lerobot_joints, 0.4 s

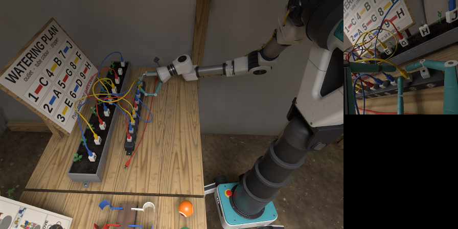R joints -12 30 14 74 -66 27 -116, 575 -497 65, 92 14 -36, -26 -47 -84, 27, tips 0 -19 167, 18 10 168, -17 9 167. Torso joints 487. Base. Camera 473 331 786, -8 -65 -76, -99 11 1
{"j1.pos": -12.1, "j2.pos": 30.3, "j3.pos": 13.6, "j4.pos": 73.9, "j5.pos": -65.6, "j6.pos": 27.4, "j7.pos": -116.2, "grip.pos": 15, "thumb_x.pos": 0.0, "thumb_y.pos": -19.3, "thumb_z.pos": 166.9, "index_x.pos": 17.7, "index_y.pos": 9.9, "index_z.pos": 167.8, "middle_x.pos": -17.4, "middle_y.pos": 9.4, "middle_z.pos": 167.2, "t1.pos": 486.6, "forward.pos": 0.0, "left.pos": 0.0, "turn_left.pos": 0.0}

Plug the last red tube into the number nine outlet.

{"j1.pos": -18.8, "j2.pos": 31.1, "j3.pos": 17.0, "j4.pos": 79.8, "j5.pos": -64.8, "j6.pos": 27.7, "j7.pos": -114.8, "grip.pos": 15, "thumb_x.pos": 0.0, "thumb_y.pos": -19.1, "thumb_z.pos": 167.8, "index_x.pos": 16.2, "index_y.pos": 9.4, "index_z.pos": 167.9, "middle_x.pos": -16.5, "middle_y.pos": 9.5, "middle_z.pos": 167.2, "t1.pos": 486.6, "forward.pos": 0.0, "left.pos": 0.0, "turn_left.pos": 0.0}
